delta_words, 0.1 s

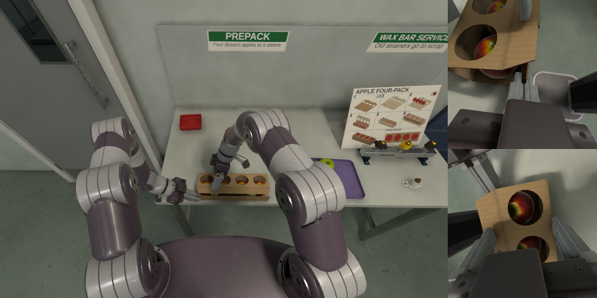R -38 760 411, -33 91 -25, 2 27 96, 94. L -114 813 348, 77 64 -2, -3 0 -100, 5. Base. Head 0 53. Camera 843, 0 80 60, 100 0 0

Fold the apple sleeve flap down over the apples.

R down 2 near 11 tipaway 0 open 1 L down 1 away 2 tipnear 5 ccw 1 open 2 B500500500 E500499
